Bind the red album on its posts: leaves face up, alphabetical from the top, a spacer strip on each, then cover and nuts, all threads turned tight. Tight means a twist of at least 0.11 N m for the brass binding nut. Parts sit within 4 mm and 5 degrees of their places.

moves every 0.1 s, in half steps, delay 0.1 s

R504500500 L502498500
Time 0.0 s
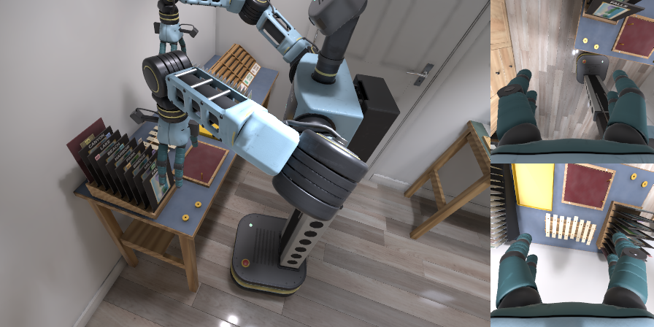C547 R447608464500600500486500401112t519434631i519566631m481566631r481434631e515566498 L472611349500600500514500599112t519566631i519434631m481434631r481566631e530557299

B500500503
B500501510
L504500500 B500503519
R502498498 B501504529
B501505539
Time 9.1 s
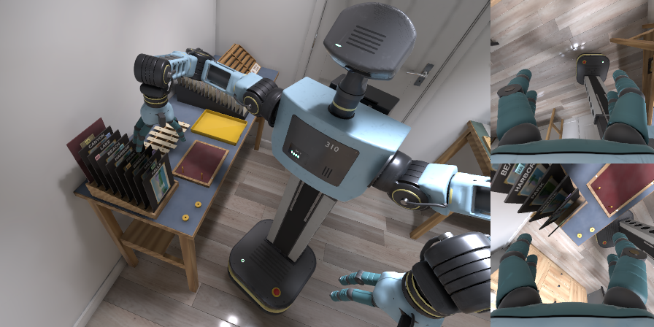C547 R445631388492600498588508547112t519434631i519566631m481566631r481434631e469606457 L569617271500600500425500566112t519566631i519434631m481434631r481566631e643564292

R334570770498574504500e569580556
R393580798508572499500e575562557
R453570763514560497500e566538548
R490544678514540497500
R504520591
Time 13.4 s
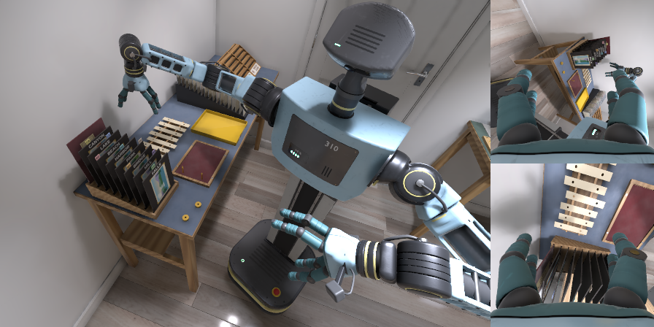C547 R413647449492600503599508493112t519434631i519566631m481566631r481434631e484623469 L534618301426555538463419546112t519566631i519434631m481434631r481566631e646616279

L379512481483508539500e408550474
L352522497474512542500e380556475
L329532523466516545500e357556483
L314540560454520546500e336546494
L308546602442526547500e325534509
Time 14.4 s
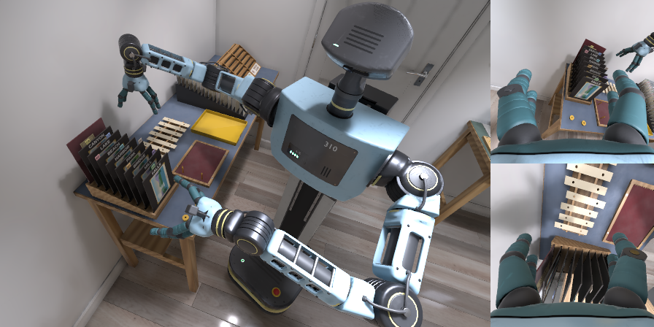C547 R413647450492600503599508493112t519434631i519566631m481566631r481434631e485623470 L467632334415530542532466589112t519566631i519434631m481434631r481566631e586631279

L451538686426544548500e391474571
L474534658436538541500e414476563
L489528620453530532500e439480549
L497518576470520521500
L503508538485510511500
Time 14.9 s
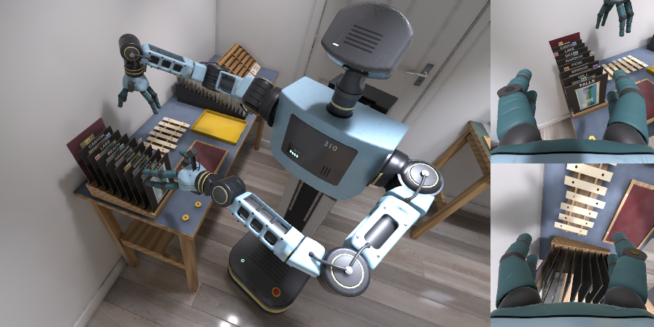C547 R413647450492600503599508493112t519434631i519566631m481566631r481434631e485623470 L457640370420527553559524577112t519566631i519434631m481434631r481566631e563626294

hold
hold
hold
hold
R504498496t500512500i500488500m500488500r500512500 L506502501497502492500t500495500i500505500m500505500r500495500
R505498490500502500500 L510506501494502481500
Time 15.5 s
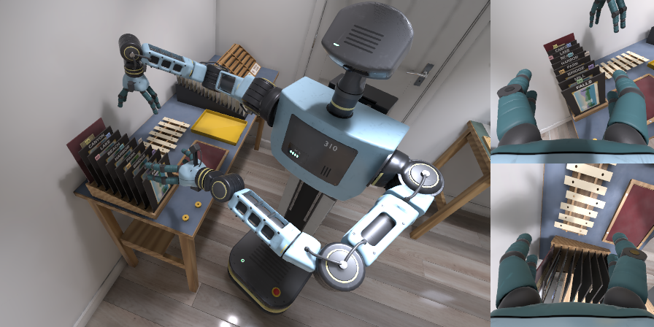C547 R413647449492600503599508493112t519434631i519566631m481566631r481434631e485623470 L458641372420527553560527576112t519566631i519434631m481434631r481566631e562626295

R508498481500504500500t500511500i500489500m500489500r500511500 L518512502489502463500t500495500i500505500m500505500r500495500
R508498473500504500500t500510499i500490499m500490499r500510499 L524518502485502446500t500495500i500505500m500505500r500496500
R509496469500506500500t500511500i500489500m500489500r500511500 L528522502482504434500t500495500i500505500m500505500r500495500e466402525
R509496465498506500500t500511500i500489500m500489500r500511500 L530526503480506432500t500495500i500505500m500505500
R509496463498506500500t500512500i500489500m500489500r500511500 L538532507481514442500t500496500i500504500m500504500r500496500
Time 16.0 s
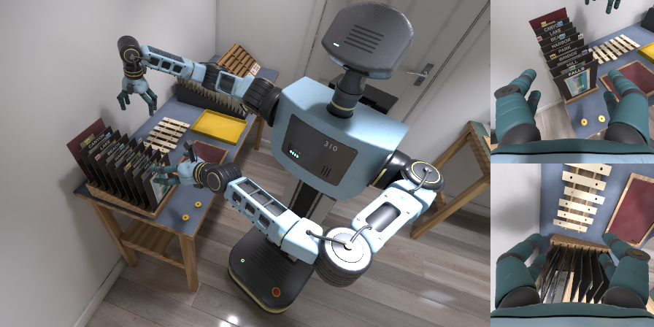C547 R414647445492600503599508490082t519451631i519550631m481550631r481450631e484623469 L460645371432553551567515573100t519558631i519441631m481441631r481559631e558609295

R509496463498506500500t500512500i500489500m500489500r500511500 L545540508484526458500t500496500i500504500m500504500r500496500
R509496463500506500500t500512500i500489500m500489500r500511500 L556550505489542483500t500496500i500504500m500504500r500496500
R511496463500506498500t500512500i500489500m500489500r500511500 L564560504495554506500t500496500i500504500m500504500r500496500
R511494463498506498500t500512500i500488500m500488500r500512500 L568568502498564522500t500496500i500504500m500504500r500496500
R511494463498506500500t500512500i500488500m500488500r500512500 L566572504502566528500t500496500i500504500m500504500r500496500
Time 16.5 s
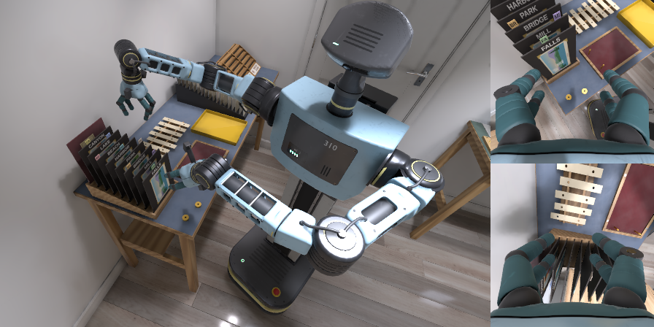C547 R415647437493600503599508485046t519471631i519533631m481533631r481467631e482621468 L472656373461572557586506551087t519551631i519448631m481448631r481553631e557614296

R509496463498506500500t500511500i500487500m500487500r500513500 L555572509502562528500t500496500i500504500m500504500r500496500
R509498465498506500500t500506500i500488500m500488500r500512500 L541570518502552524500t500496500i500504500m500504500r500496500
R509498465500506500500t500504500i500494500m500494500r500506500 L518566528501534516500t500495500i500504500m500504500r500496500
R509496465500506500500t500502499i500497499m500497499r500503499 L497560538499520510500t500495500i500504500m500504500r500496500
R509496463498506500500t500506498i500493497m500493497r500507497 L482556543t500495500i500504500m500504500r500496500
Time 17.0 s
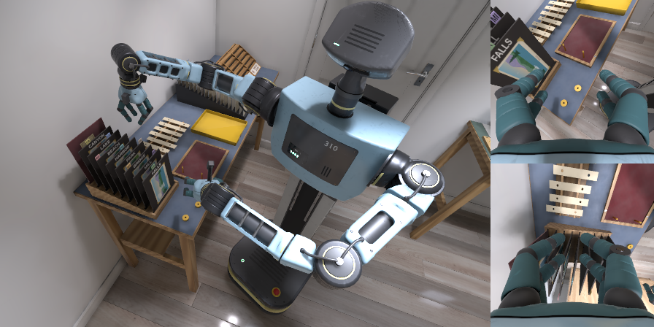C547 R417646429493600503598507481020t519482631i519519632m481519632r481481632e480620467 L481670375473566570596521518077t519546631i519452631m481452631r481548631e561627297

R509496463498506500500t500501500i500498500m500498500r500502500 L476552540t500495500i500504500m500504500r500496500
R509496463498506500500 L481540532t500495500i500505500m500504500r500496500
R509496463498506500500i500501501m500501501r500499501 L488526523t500495500m500505500r500495500
R509494463498506500500 L495512512t500495500i500505500m500505500
R511494463500508500500 Lt500495500i500505500m500505500r500495500
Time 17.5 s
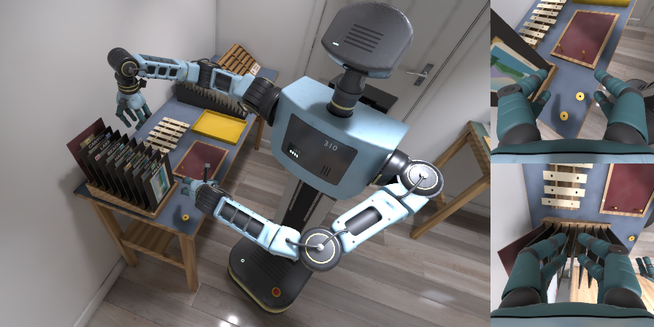C547 R418646421493600503597507477015t519485631i519516631m481516631r481484631e477617465 L476680383475566571596523514064t519538631i519458631m481458631r481543631e557633307

R511496463500508498500 Lt500495500i500505500m500505500r500495500
R509496465 Lt500495500i500505500m500505500r500495500
R509498465498506500500 Lt500495500i500505500m500505500r500495500
R509496465498506500500 Lt500495500i500505500m500505500r500495500
R509498465498506500500 Lt500495500i500505500m500505500r500495500
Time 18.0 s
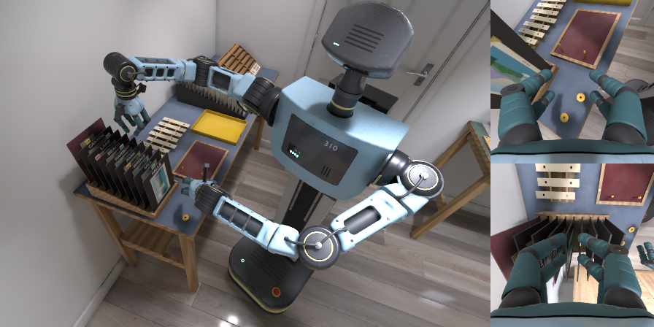C547 R419645413494600503596506472015t519484631i519516631m481516631r481484631e474614463 L476681384474566571596523514051t519531631i519464631m481464631r481536631e557633307

R507500462498506500500 Lt500495500i500505500m500505500r500495500
R503506464 Lt500495500i500505500m500505500r500495500
R499512466 Lt500495500i500505500m500505500r500495500
R497518468 Lt500494500i500506500m500506500r500495500
R495522469 Lt500494500i500506500m500506500r500494500
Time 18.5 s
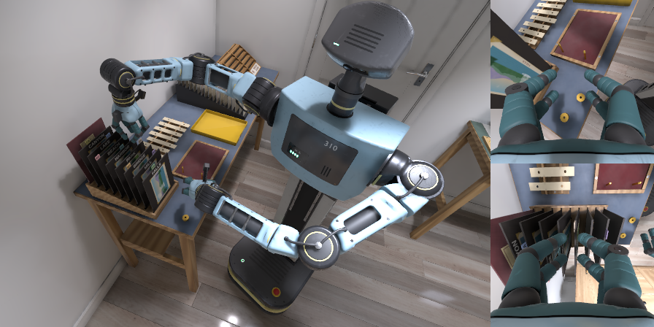C547 R420646405494600502595506468015t519484631i519516631m481516631r481484631e471610460 L476681384474566571596523514037t519524631i519471631m481471631r481530631e557633307

R494522471 Lt500494500i500506500m500506500r500494500
R496522476 Lt500494500i500506500m500506500r500494500
R498520482 Lt500494500i500506500m500506500r500494500
R499518488 Lt500494500i500506500m500506500r500494500
R501514494 Lt500494500i500506500m500506500r500494500
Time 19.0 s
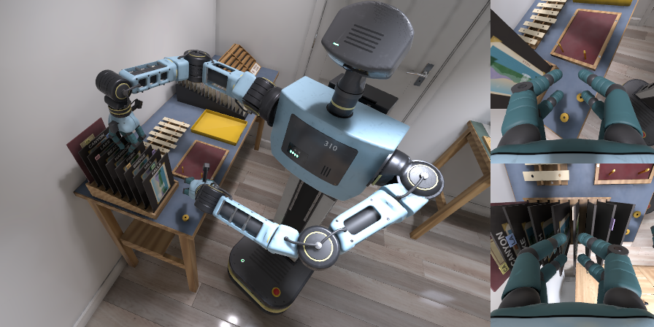C547 R418651399495600502595506468015t519484631i519516631m481516631r481484631e469606457 L476681384474566571596523514020t519515631i519479631m481479631r481522631e557633307

Lt500494500i500506500m500506500r500494500
R502504498 Lt500494500i500506500m500506500r500494500
Lt500494500i500506500m500506500r500494500
Li500506500m500506500r500494500
Li500506500m500506500r500494500
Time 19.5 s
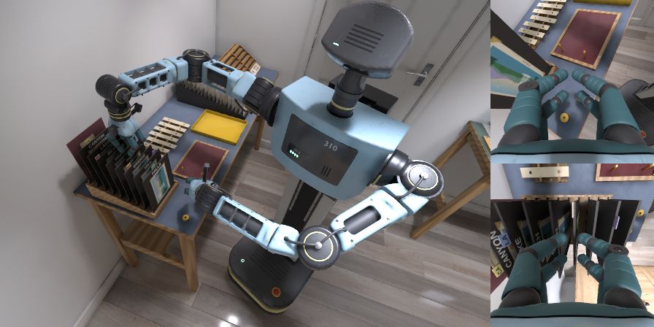C547 R418654398494600502595506468015t519484631i519516631m481516631r481484631e468605457 L476681384474566571596523514003t519506631i519487631m481487631r481514631e557633307

Li500506500m500506500r500494500
Li500506500m500505500r500494500
Lt500496498i500506497m500505498r500495498
Lt500497498i500506497
Li500505497r500497498
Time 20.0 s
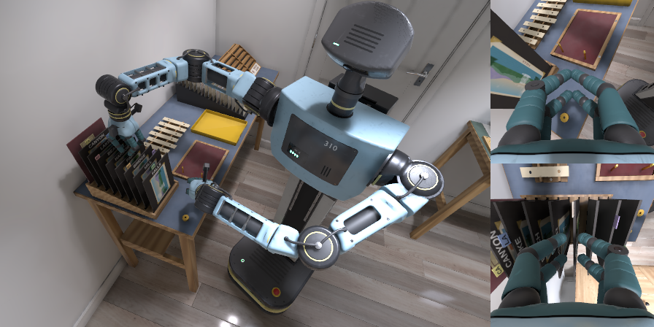C547 R417654398494600502595506468015t519484631i519516631m481516631r481484631e468605457 L476681384474566571596523514000t519504631i519492632m481494631r481507631e557633307

Lt500496498i500507497m500505498r500495498
Lm500505498
hold
Lt500497498i500506497
hold
R504496500
Li500505498r500496498
Lt500497499
Lm500504498
R504498500
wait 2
Rt500503499i500496499m500496499r500504499 Lt500498499
R506500501t500510496i500485494m500485494r500515494 Li500504498
R506502501t500504499i500494498m500494498r500506498
R506504501t500510496i500484493m500484493r500516493
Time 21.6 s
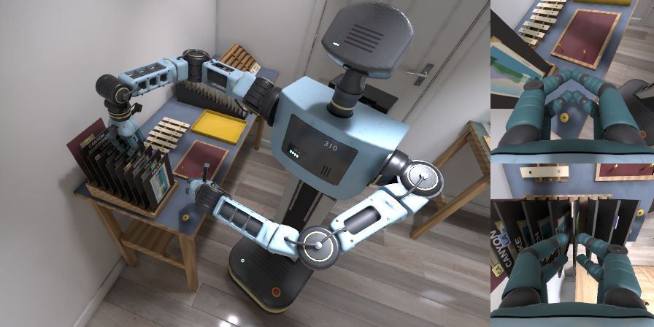C547 R418654398494600502595506468009t519487630i519513630m481513630r481487630e469605457 L476681384474566571596523514000t519505631i519492631m481494631r481507631e557633307

R506508501t500499501i500500501m500500501r500500501
R506514501t500506498i500491497m500491497r500509497
R506522499t500495502i500508503m500507503r500493503
R506528499t500496502i500507503 Lr500497498
R506528501
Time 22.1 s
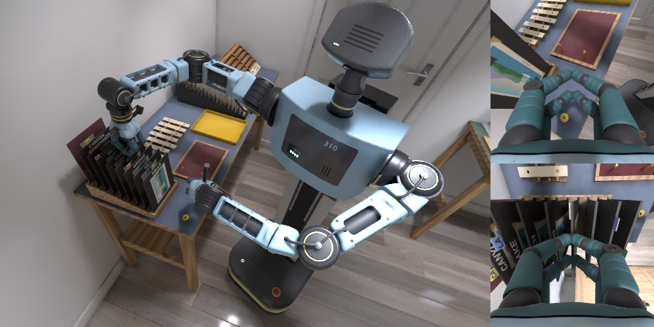C547 R418656398494600502595506468000t519492629i519505628m481507629r481493629e469606457 L476681384474566571596523514000t519505631i519492631m481494631r481507631e557633307

R504522500
R504512500i500502501r500499501 Lm500503498
hold
R504500500
hold
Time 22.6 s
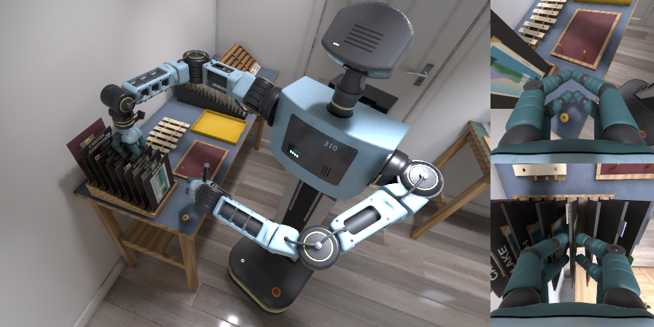C547 R419661398494600502595506468008t519488631i519512631m481513631r481488631e469607458 L476681384474566571596523514000t519505631i519492631m481494630r481507630e557633307

hold
Rt500505500i500495500m500496500r500505500
Lt500498499
Rt500505500i500495500m500496500r500505500
Rt500505500m500496500r500505500
R504494500t500499500i500500499m500498501r500501500 Li500503498
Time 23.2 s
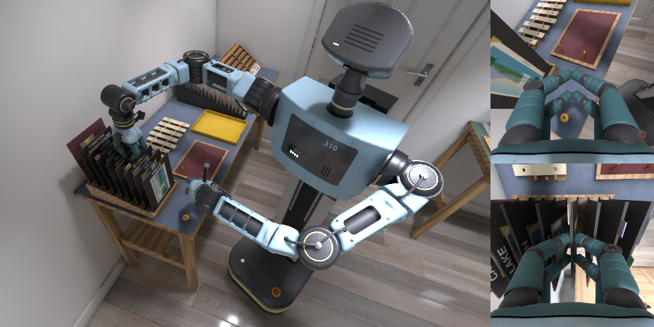C547 R419661398494600502595506468002t519492631i519509632m481510631r481491632e469607458 L476681384474566571596523514000t519505631i519492631m481494630r481507630e557633307

R502486500500500498500t500511494i500481491m500483492r500518491
R503468506497500494500t500522486i500466477m500468478r500532477
R505444516491500489500t500529479i500458464m500459464r500541463
R516436550479500490500t500528480i500459465m500461466r500540465
R534440597464500497500i500460466e575600563
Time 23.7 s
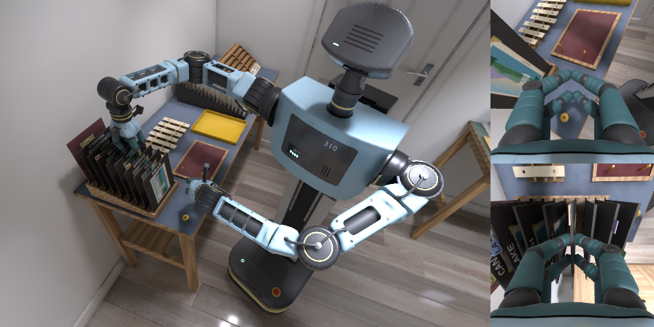C547 R419655400498600499595501468000t519494630i519507630m481507630r481494631e469607458 L476681384474566571596523514000t519505631i519492630m481494630r481507630e557633307

R553460649451500508500t500527482e626642579
R568476691442502515500e668644577
R578490714438504521500e687616561
R581496720436506522500e677584538
R582504710436506518500e653548523
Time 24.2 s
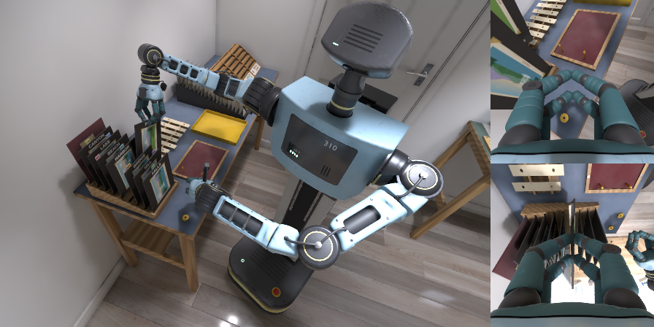C547 R430648433491591459595495469000t519494630i519507630m481507630r481494631e496633472 L476681384474566571596523514000t519505631i519492630m481494630r481507630e557633307

R581512692436510514500e614528510 L502500498
R579526652440516501500e580516503
R576540597445524481500e566504504
R574554549451530462500e556504501
R573562516454532448500
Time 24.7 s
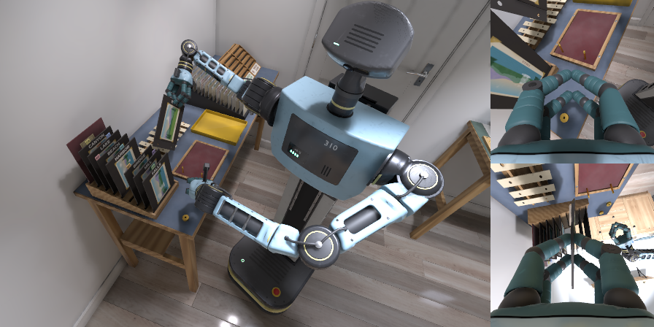C547 R446652465483564425591481462000t519494630i519507630m481507630r481494631e520640475 L476681384474566571596523514000t519505631i519492630m481494630r481507630e557633308

R572566502455534442500
R573566496453534440500
R573568494453534440500
R573568492453532440500
R571568490455532440500
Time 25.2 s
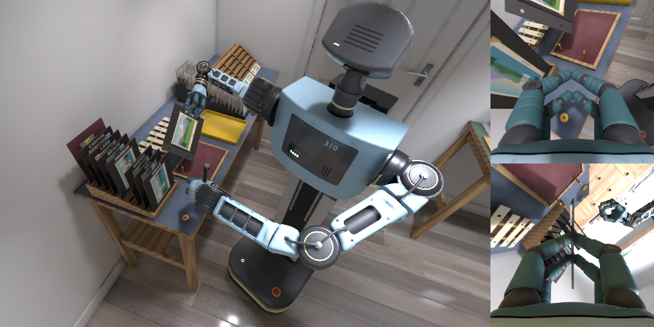C547 R461666465484542411561433458000t519494630i519507631m481507630r481494631e532644471 L476681384474566571596523514000t519505631i519492630m481494630r481507630e557633308

R571568490455532438500e550510480
R571568490455532440500e548508480
R573568492455532440500e544510476
R565564494461530446500
R553558495468524457500
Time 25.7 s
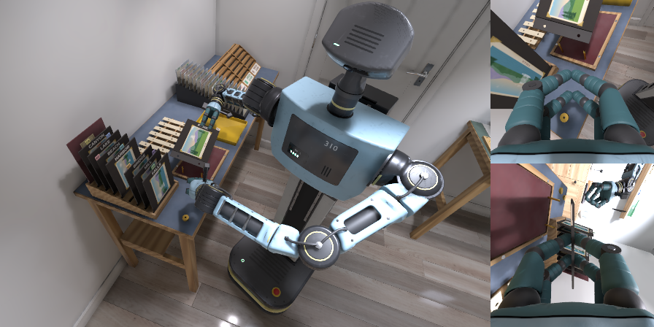C547 R476681463475519405514404477000t519494630i519507631m481507630r481494630e543648466 L476681384474566571596523514000t519505631i519492630m481494630r481507630e557633308

R535548495478516472500
R518534496489508485500
R508520497
hold
hold
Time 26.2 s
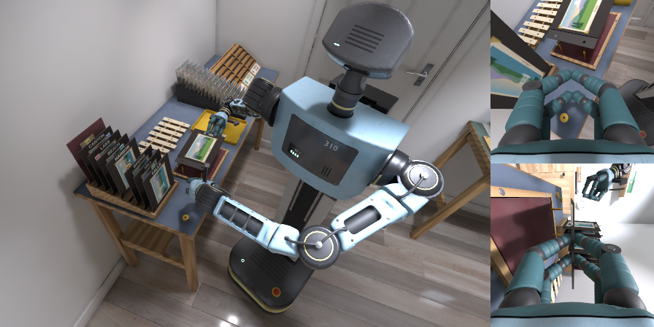C547 R481689462468512406496401489000t519494630i519507631m481507630r481494630e546650463 L476681384474566571596523514000t519505631i519492630m481494630r481507630e556633308

hold
R502498500
Rt500526483m500461466
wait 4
R500500498
hold
hold
hold
R504506496502500500500
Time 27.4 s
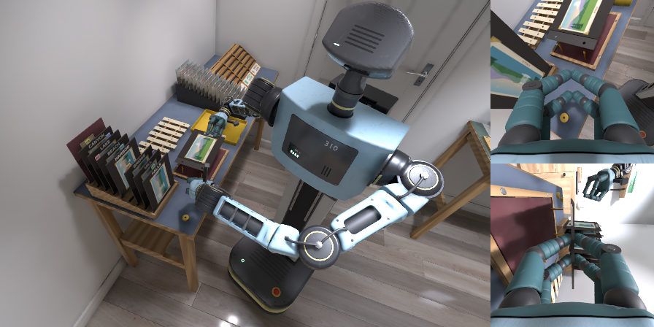C547 R481689462468512406496401489000t519494630i519507631m481507630r481494630e545650463 L476681384474566571596523514000t519505631i519492630m481494630r481507630e556633308

R505512494504502500500
R505514492m500461465
R503514492504502500500
R503512494
R502512496
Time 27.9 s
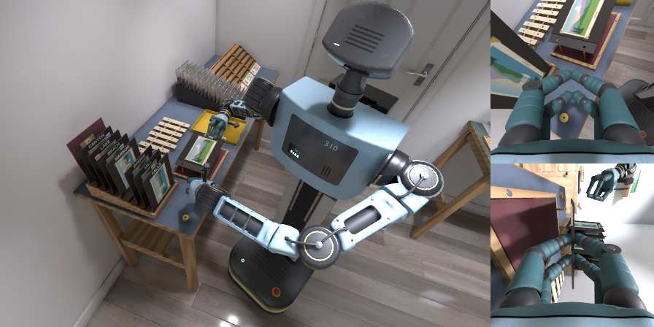C547 R481692461468514406496401487000t519494630i519507631m481507630r481494630e546651462 L476681384474566571596523514000t519505631i519492630m481494630r481507630e556633308

R502514498
R502516500
R502514500 Li500504499
R502510500
hold
